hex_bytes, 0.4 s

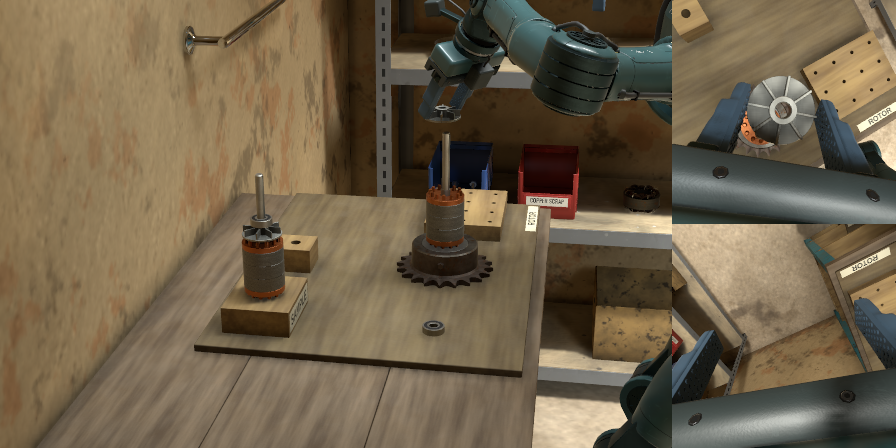R 472 385 1990, 0 100 0, -45 0 -89, 110. L 152 483 1670, -32 85 42, 80 0 60, 55. Base. Camera 1579, -1 38 93, 100 2 0

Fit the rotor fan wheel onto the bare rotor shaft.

8008008008008008000006F377E7B579D81289D979800800800
